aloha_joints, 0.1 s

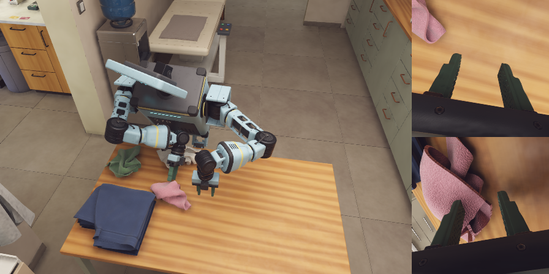R joints 131 -12 -107 113 -121 98 43, 403 87 841, 66 -7 -74, -74 8 -67, 44. L joints 123 54 -78 105 -87 102 57, 509 288 927, 0 1 -100, -11 99 1, 49. Torso joints 332. Base. Camera 1281 477 2033, -70 -17 -69, -24 97 0
[2.139, 0.936, -1.366, 1.825, -1.518, 1.777, 1.000, 0.45, 2.282, -0.201, -1.868, 1.964, -2.110, 1.702, 0.744, 0.40, 0.332, 0.000, 0.000, 0.000]

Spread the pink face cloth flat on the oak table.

[2.139, 0.936, -1.366, 1.826, -1.517, 1.777, 1.000, 0.45, 2.278, -0.180, -1.885, 1.933, -2.131, 1.666, 0.708, 0.40, 0.332, 0.000, 0.000, 0.000]
